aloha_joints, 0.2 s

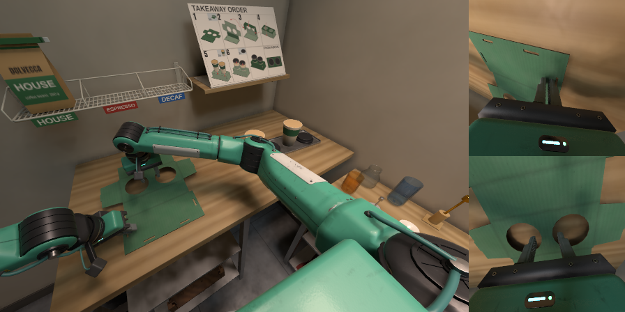R joints 77 6 -74 77 62 -94 60, 672 60 52, 23 3 -97, -10 99 0, 45. L joints 87 54 -100 130 -118 57 -96, 498 140 19, 35 -35 -87, 5 93 -36, 6. Torso joints 574. Base. Camera 132 -36 516, 70 -34 -63, -44 -90 0
[1.513, 0.950, -1.738, 2.275, -2.058, 0.997, -1.670, 0.05, 1.350, 0.112, -1.294, 1.342, 1.090, -1.639, 1.047, 0.41, 0.574, 0.000, 0.000, 0.000]

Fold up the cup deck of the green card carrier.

[1.508, 0.948, -1.741, 2.271, -2.061, 0.994, -1.671, 0.07, 1.358, 0.059, -1.270, 1.197, 1.183, -1.700, 0.964, 0.41, 0.574, 0.000, 0.000, 0.000]
